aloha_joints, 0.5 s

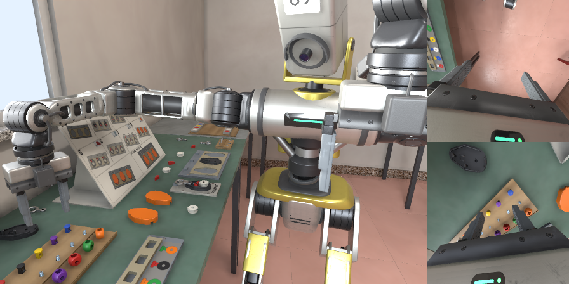R joints 110 78 -107 83 -86 92 -61, 416 -507 89, 0 1 -100, -91 41 0, 62. L joints 126 22 -102 80 -58 98 -123, 452 89 269, 0 0 -100, 0 100 0, 110. Torso joints 289. Base. Camera 805 8 425, -89 -32 -31, -34 94 0
[2.198, 0.387, -1.779, 1.395, -1.010, 1.715, -2.154, 1.00, 1.911, 1.364, -1.867, 1.446, -1.502, 1.613, -1.073, 0.56, 0.289, 0.000, 0.000, 0.000]

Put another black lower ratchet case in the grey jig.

[2.199, 0.386, -1.779, 1.392, -1.009, 1.716, -2.155, 1.00, 1.847, 1.309, -1.864, 1.024, -1.496, 1.587, -2.339, 0.57, 0.288, 0.000, 0.000, 0.000]
